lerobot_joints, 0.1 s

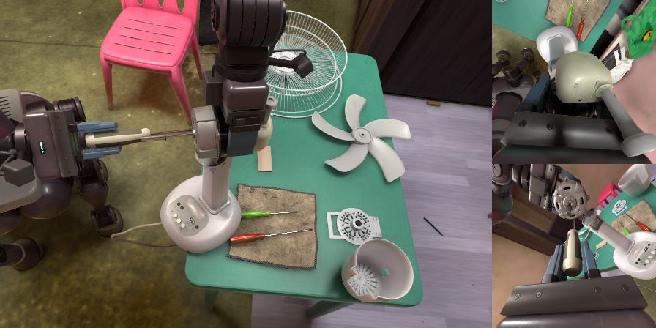R joints 59 2 -67 88 7 -15 85, 458 341 1024, 21 98 -5, 70 -19 -69, 25. L joints 64 102 -71 104 104 -59 93, 531 516 1053, 20 -12 -97, 96 -20 22, 74. Torso joints 246. Camera 788 368 1447, -42 30 -86, 43 90 10
{"right_j1.pos": 58.5, "right_j2.pos": 1.8, "right_j3.pos": -67.0, "right_j4.pos": 88.1, "right_j5.pos": 6.9, "right_j6.pos": -15.2, "right_j7.pos": 84.7, "right_grip.pos": 27, "left_j1.pos": 64.0, "left_j2.pos": 102.3, "left_j3.pos": -71.3, "left_j4.pos": 104.0, "left_j5.pos": 104.5, "left_j6.pos": -59.0, "left_j7.pos": 92.8, "left_grip.pos": 79, "t1.pos": 246.4}

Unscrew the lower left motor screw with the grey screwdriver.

{"right_j1.pos": 62.0, "right_j2.pos": 2.6, "right_j3.pos": -70.1, "right_j4.pos": 87.1, "right_j5.pos": -3.5, "right_j6.pos": -14.6, "right_j7.pos": 77.9, "right_grip.pos": 0, "left_j1.pos": 64.2, "left_j2.pos": 102.1, "left_j3.pos": -71.1, "left_j4.pos": 104.0, "left_j5.pos": 106.2, "left_j6.pos": -59.8, "left_j7.pos": 93.1, "left_grip.pos": 69, "t1.pos": 247.1}
